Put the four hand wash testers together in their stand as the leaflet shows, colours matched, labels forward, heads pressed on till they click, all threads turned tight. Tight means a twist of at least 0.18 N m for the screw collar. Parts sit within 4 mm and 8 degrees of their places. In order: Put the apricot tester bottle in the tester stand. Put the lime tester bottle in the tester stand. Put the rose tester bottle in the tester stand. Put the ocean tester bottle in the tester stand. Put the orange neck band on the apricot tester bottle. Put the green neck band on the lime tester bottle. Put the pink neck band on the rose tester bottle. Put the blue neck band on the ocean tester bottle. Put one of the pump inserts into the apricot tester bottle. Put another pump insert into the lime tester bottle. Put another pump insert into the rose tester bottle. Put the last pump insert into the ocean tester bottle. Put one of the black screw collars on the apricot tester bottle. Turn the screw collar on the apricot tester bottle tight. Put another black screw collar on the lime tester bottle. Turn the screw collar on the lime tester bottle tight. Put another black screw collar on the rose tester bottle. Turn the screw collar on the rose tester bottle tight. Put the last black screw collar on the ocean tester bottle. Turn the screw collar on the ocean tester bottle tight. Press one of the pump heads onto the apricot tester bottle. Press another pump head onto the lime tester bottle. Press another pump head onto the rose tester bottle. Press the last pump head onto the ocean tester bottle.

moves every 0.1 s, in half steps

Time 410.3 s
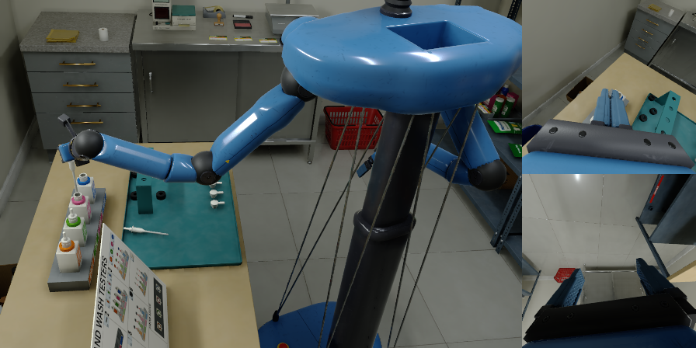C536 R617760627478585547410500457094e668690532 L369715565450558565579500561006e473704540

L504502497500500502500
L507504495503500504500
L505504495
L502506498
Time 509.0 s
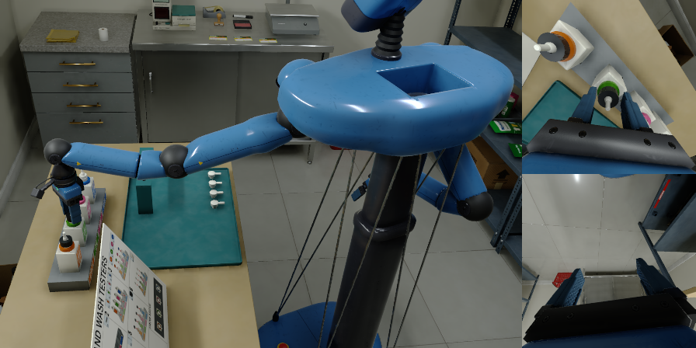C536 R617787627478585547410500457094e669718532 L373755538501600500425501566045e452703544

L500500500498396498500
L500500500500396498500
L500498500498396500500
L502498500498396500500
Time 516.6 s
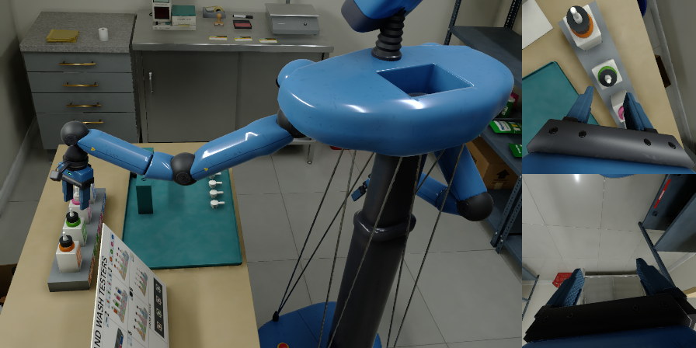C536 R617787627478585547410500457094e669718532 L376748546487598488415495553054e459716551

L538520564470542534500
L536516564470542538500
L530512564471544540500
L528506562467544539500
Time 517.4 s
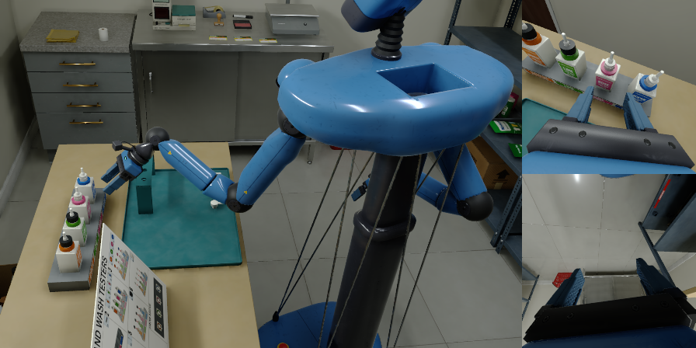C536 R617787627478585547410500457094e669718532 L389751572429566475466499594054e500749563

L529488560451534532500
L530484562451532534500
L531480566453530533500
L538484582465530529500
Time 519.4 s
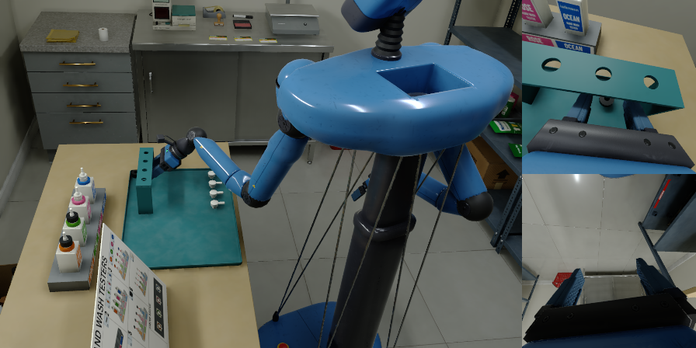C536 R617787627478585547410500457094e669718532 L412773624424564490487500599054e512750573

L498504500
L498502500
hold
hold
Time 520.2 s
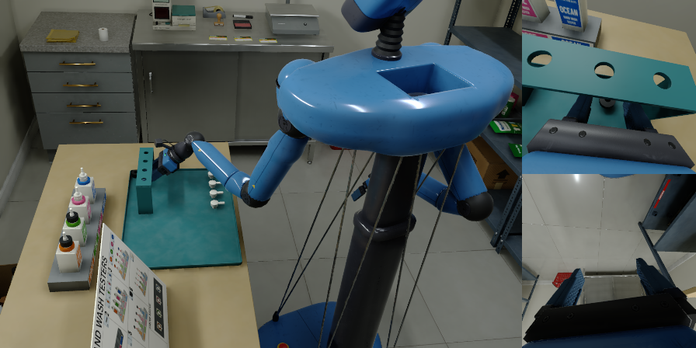C536 R617787627478585547410500457094e669718532 L410778624424564491488500599054e511750573

L486532499
L488528500
L492520500500500500500
L496514499
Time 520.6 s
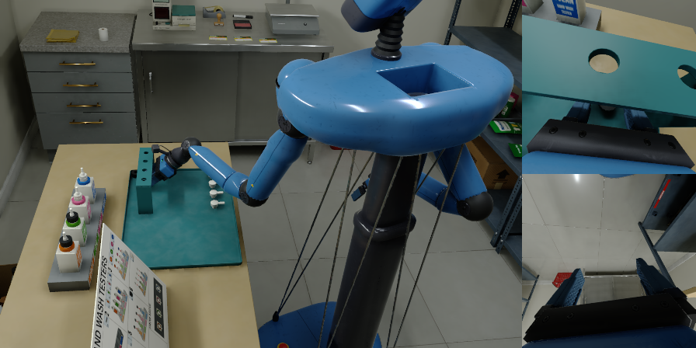C536 R617787627478585547410500457094e669718532 L408784623424564490487500599054e510750574

L498510498
L498504500
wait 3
L500500498500500500460
L500500498500500500460
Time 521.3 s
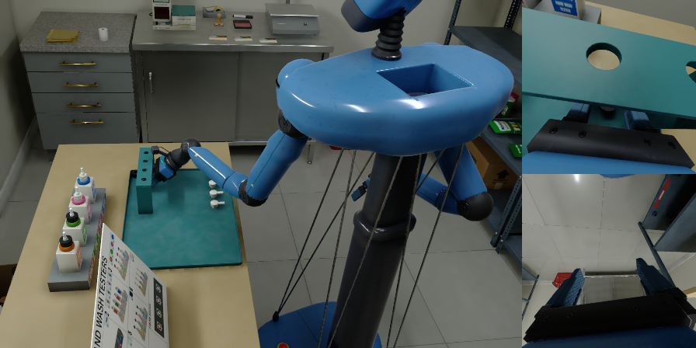C536 R617787627478585547410500457094e669718532 L407785623424564490487500599054e510749574

L500500500500500500460
hold
hold
L500500500500500500461
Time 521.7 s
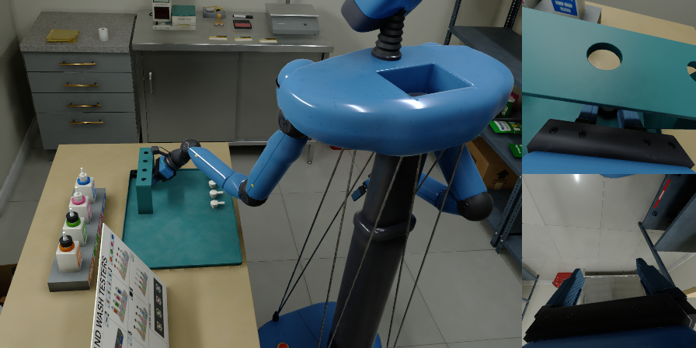C536 R617787627478585547410500457094e669718532 L407785623424564490487500599032e510749574

hold
hold
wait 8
L502486500
L506472501
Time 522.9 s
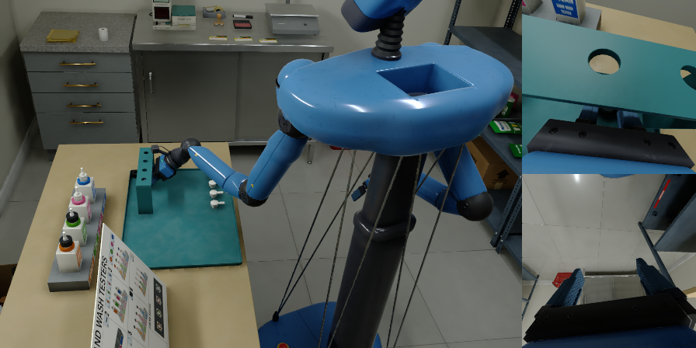C536 R617787627478585547410500457094e669718532 L407783623424564490487500599032e510749574

L517470503
L527468505500498500500
L538458505504496499500
L547448503511494496500
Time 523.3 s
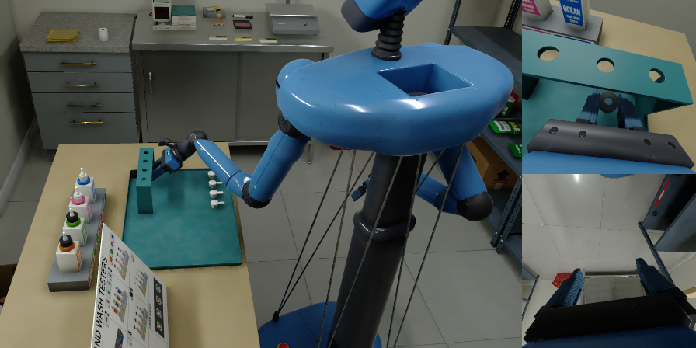C536 R617787627478585547410500457094e669718532 L413776624424565490486498599032e512750573

L553436498523490492500
L553424492537488489500
L553422490544486488500
L549424489548486485500
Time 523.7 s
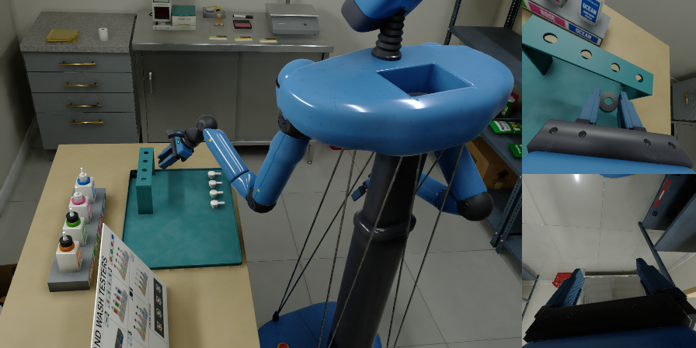C536 R617787627478585547410500457094e669718532 L427758623431572504475471593032e516752569

L535428489556488483500
L520436488562486484500
L502446487565484488500
L487454486565484488500
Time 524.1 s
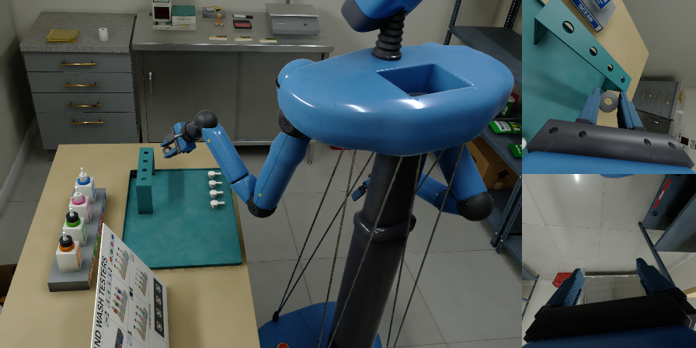C536 R617787627478585547410500457094e669718532 L430746620436572528463440571032e516753565

L472460483565482488500
L464462480563478490500
L461462475563476490500
L460460469563474488500
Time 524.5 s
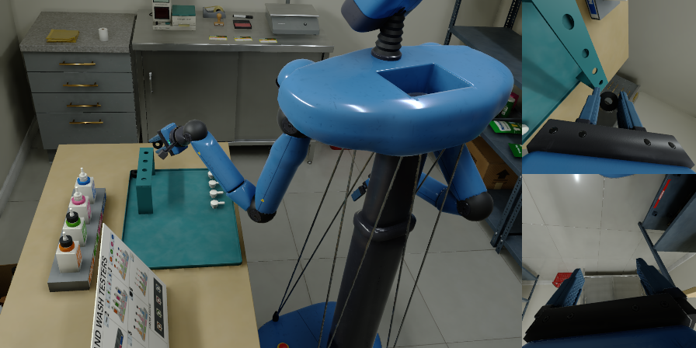C536 R617787627478585547410500457094e669718532 L422736615435555552447418521032e516754559

L458458463560472485500
L458460459560472483500
L455460455560472483500
L454462450558470483500
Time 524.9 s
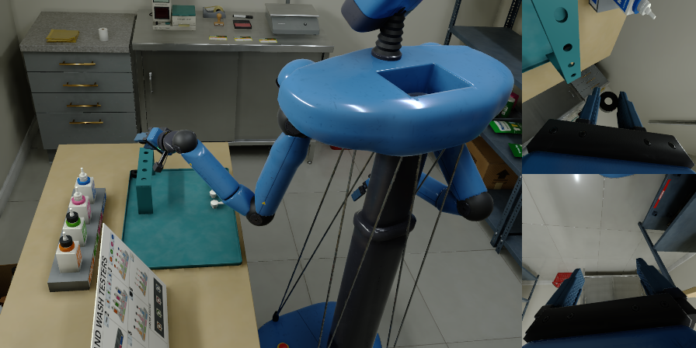C536 R617787627478585547410500457094e669718532 L413728607430540559437425477032e514754556

L456466447558468481500
L455470445557470479500
L454472441555470478500
L454474437554470476500
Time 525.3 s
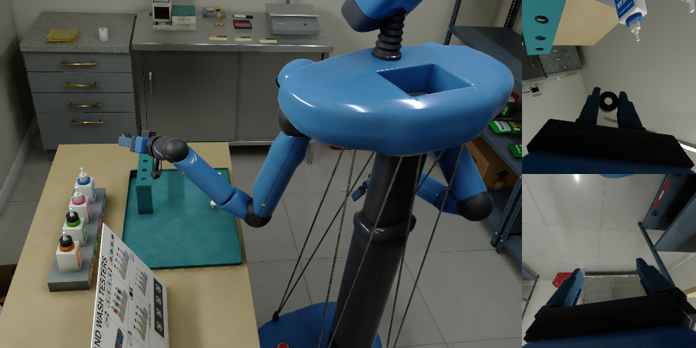C536 R617787627478585547410500457094e669718532 L402720593421526556439461431032e512753553

L453480435556470473500
L455486435556470473500
L459490432556470471500
L460492430554470472500
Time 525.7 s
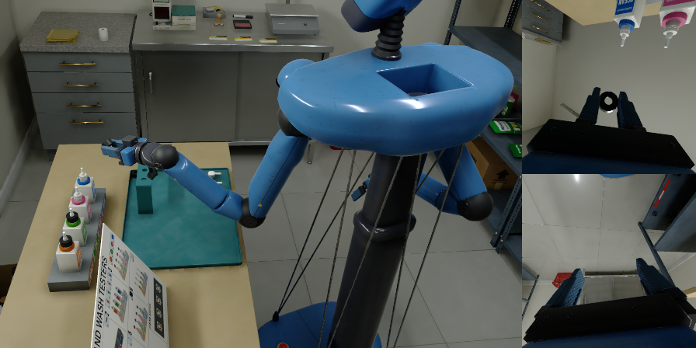C536 R617787627478585547410500457094e669718532 L393717580415522548451502413032e507752550

L460498430554470472500
L462502430553470470500
L464506429553470468500
L467510433553472468500
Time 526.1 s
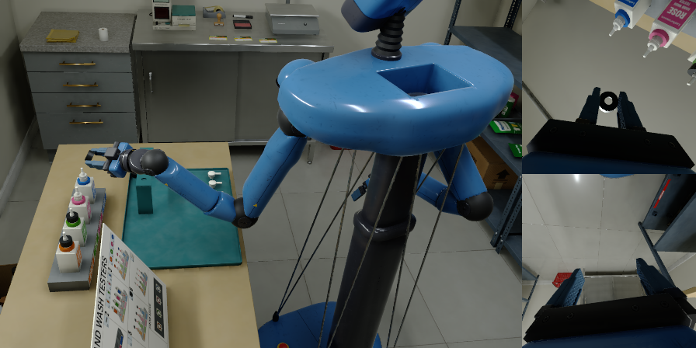C536 R617787627478585547410500457094e669718532 L384718564411524537477547415032e501750547

L470514436553472468500
L472516438553472466500
L474520440552474464500
L478524445552474464500
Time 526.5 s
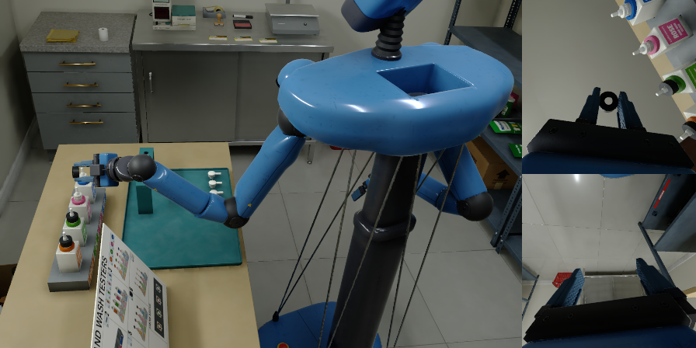C536 R617787627478585547410500457094e669718532 L377722548412536531514582445032e495747543

L482524448550474462500
L487526450550476460500
L488526456550476460500
L490524459549476458500
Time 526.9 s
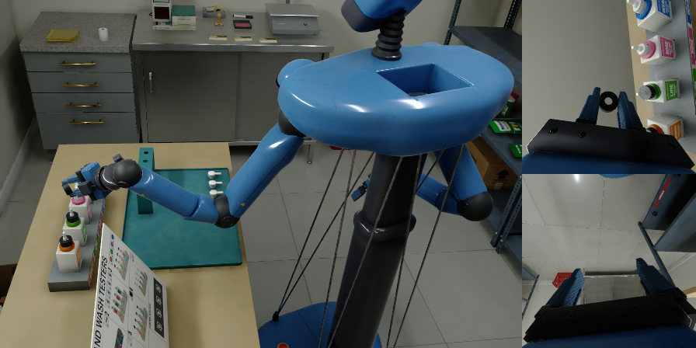C536 R617787627478585547410500457094e669718532 L374728538419550531548586484032e487742538

L491524463549476458500
L492522469549476458500
L495520472547478459500
L498518476547478459500
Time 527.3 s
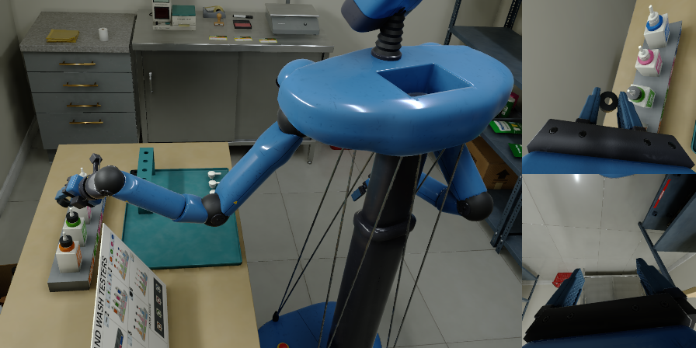C536 R617787627478585547410500457094e669718532 L372733531432562539572565525032e480736532

L498514480549478456500
L499510482549480456500
L501504486545482459500
L506500487541482460500
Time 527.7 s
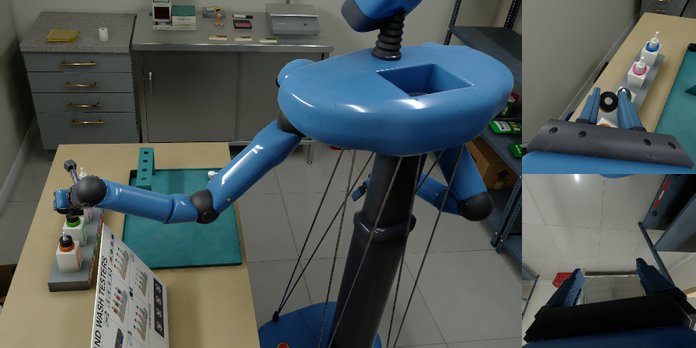C536 R617787627478585547410500457094e669718532 L372735527446565553581524553032e473728525

L506496489534484465500
L506494491527488472500
L505496493515494485500
hold
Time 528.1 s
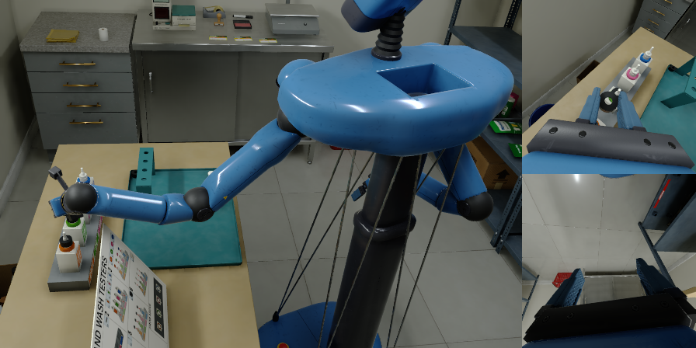C536 R617787627478585547410500457094e669718532 L373734525453564560579500561032e470722521

hold
L500500502500500500500
hold
B505498500
B513496500
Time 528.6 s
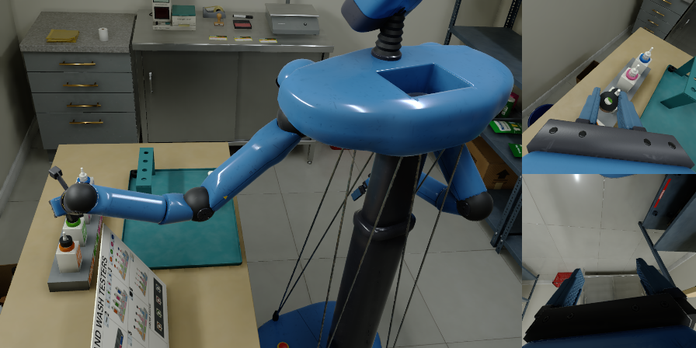C536 R617787628478585548410500457094e669718533 L373735526453564561579500561032e470722522

B523493501
B531491501
B537488501
B540487501
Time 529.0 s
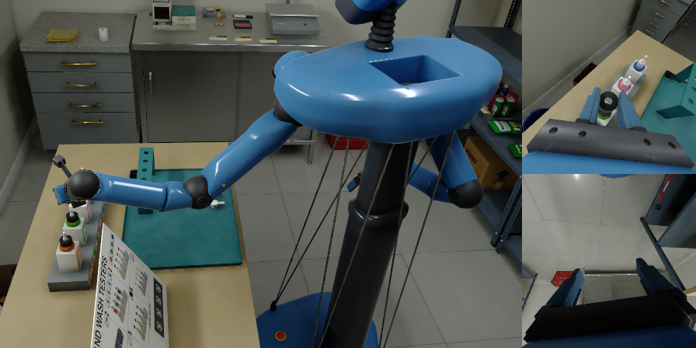C536 R614787644478585547410500457094e667718546 L371735542453564560579500561032e468722535

B541487501
B540487501
B537488501
B533490500
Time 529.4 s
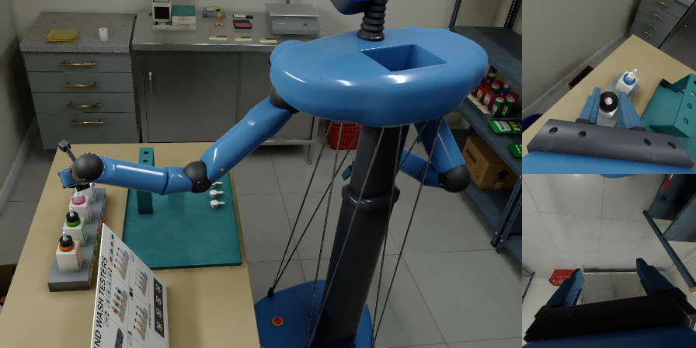C536 R612787660478585547410500457094e664718565 L369735557453564560579500562032e466722553

B526492500
B518494501
B509497500
hold
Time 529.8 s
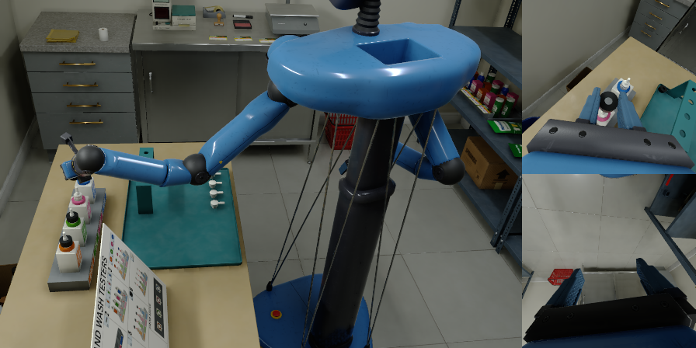C536 R611787670478585547410500457094e663718574 L367735567453565560579500562032e464722562

hold
hold
hold
hold
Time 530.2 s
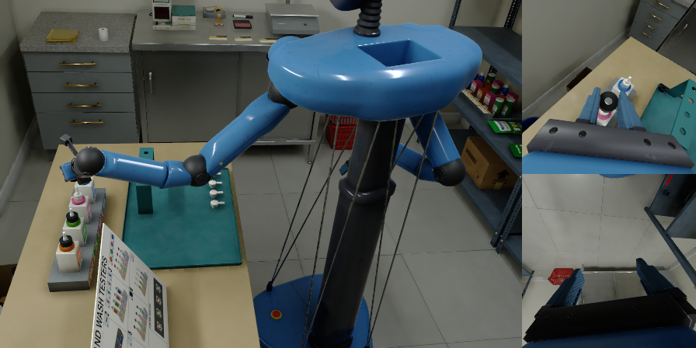C536 R611787668478585547410500457094e663718574 L368735565453564560579500562032e464722562

hold
hold
hold
L503516493502500500500
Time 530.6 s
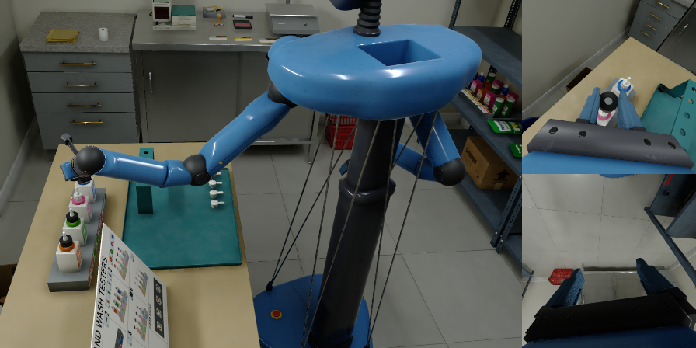C536 R611787669478585547410500457094e663718574 L368735566453564560579500562032e464722562

L503532493
L502530498502500502500
L500518500
L500510500
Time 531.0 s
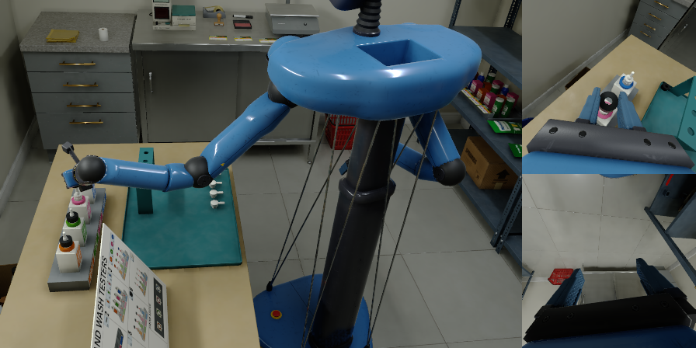C536 R611787669478585547410500457094e663718574 L368741565453563561579500561032e466724562

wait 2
L502500500
hold
L500500500
hold
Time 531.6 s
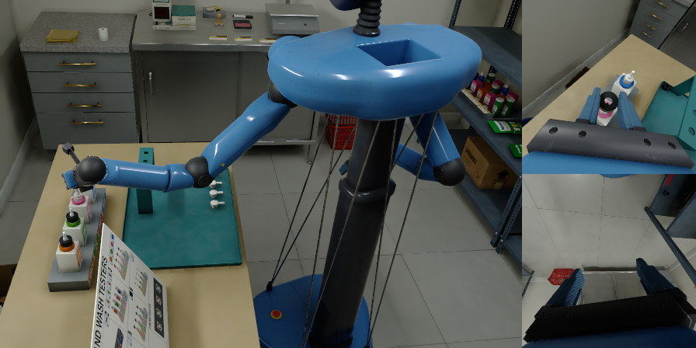C536 R611787669478585547410500457094e663718574 L368741565453563561579500561032e466724562

L500502500497500496500
L502506500495500497500
hold
L500506502
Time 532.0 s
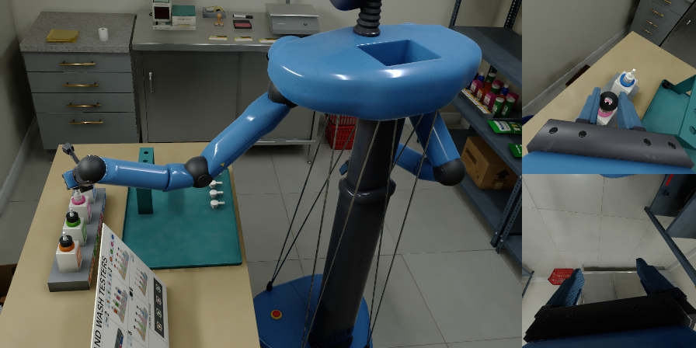C536 R611787669478585547410500457094e663718574 L368742565453565560579500561032e466724562

L500514500500500498500
L500522500
L500524500
L500524500
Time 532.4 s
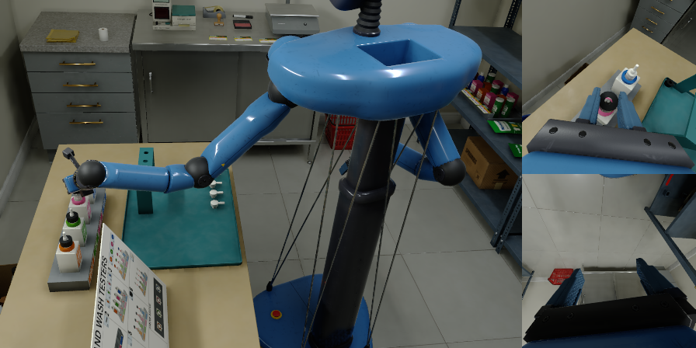C536 R611787669478585547410500457094e663718574 L368747565454566560579499561032e466725563

L500520500
L500516500
L500512500
L500510500
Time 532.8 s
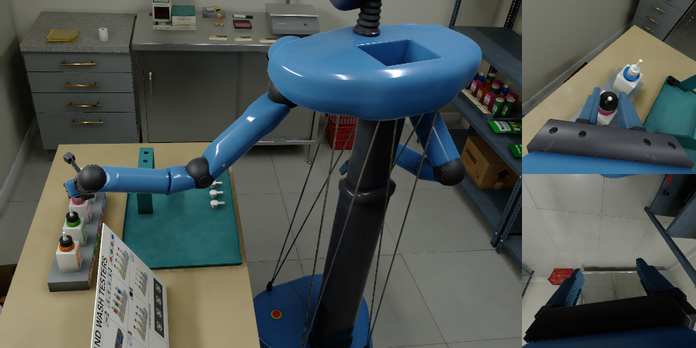C536 R611787669478585547410500457094e663718574 L368750565454566560579499561032e467726563

L500506500
L502504500
hold
L500504500
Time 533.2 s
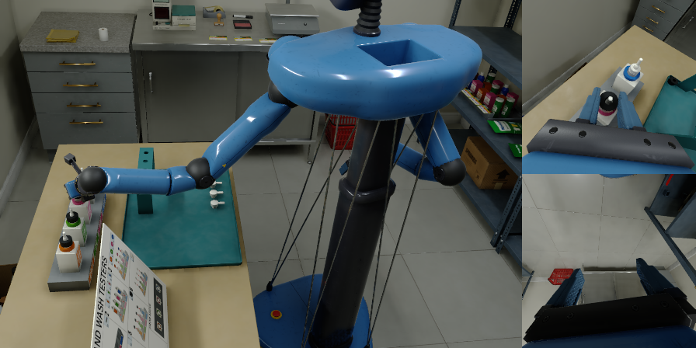C536 R611787669478585547410500457094e663718574 L368751565454565560579500561032e467726563

hold
hold
L500500500500500500500
hold
hold
